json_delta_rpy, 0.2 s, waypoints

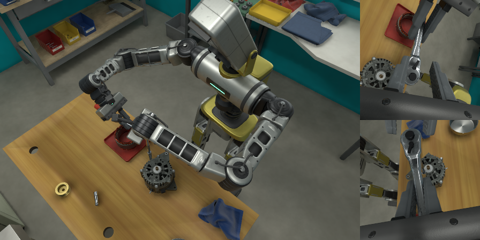R 427 -165 356, -18 67 -72, 97 26 0, 13. L 419 -99 410, -18 -57 -80, -90 -24 37, 34. Base. Camera 656 381 1176, -39 -43 -82, -74 68 0

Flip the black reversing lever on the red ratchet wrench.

{"right": {"position": {"x": -0.2, "y": -0.2, "z": 1.5}, "rotation": {"roll": 0.2, "pitch": 0.0, "yaw": 0.0}, "grip": 0.00}, "left": {"position": {"x": 0.1, "y": -3.5, "z": -7.0}}, "base": {"forward": 0.1, "left": 0.0, "turn_left": 0.0}}
